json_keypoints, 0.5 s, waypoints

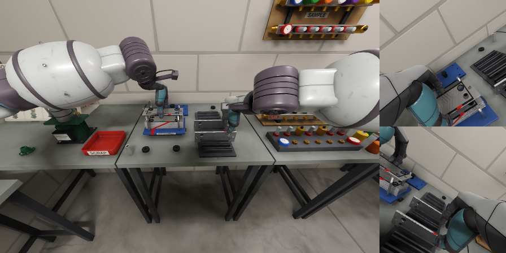R 674 -168 922, 17 0 -99, 99 0 17, 27, tips 21 34 153, 29 81 155, 5 82 154. L 773 109 941, 1 1 -100, -100 2 -1, 53, tips 22 -20 153, 30 -93 154, 5 -93 154. Base. Head -1 37. Camera 268 -2 1229, 79 -2 -61, -2 -100 0
{"right": {"points": [653.9, -168.0, 1040.6, 651.0, -168.2, 918.4, 696.8, -168.4, 926.1], "thumb": [21.3, 34.4, 153.1], "index": [29.3, 81.1, 154.7], "middle": [5.4, 81.5, 154.1]}, "left": {"points": [772.2, 107.6, 1061.1, 737.1, 109.8, 940.8, 809.8, 108.7, 941.5], "thumb": [21.5, -20.1, 153.2], "index": [30.3, -93.1, 154.4], "middle": [5.4, -93.3, 154.3]}, "base": [0.0, 0.0, 0.000], "head": [-0.025, 0.654]}

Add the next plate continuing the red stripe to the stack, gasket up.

{"right": {"points": [653.8, -170.0, 1030.6, 652.1, -170.2, 908.6, 695.6, -170.5, 915.9], "thumb": [21.3, 36.4, 153.2], "index": [30.3, 79.1, 154.7], "middle": [5.5, 80.8, 154.1]}, "left": {"points": [772.5, 107.6, 1055.1, 744.9, 109.7, 934.9, 802.0, 108.8, 935.4], "thumb": [22.5, -39.0, 150.2], "index": [30.2, -82.5, 152.6], "middle": [5.5, -86.8, 152.6]}, "base": [0.0, 0.1, 0.000], "head": [-0.026, 0.654]}
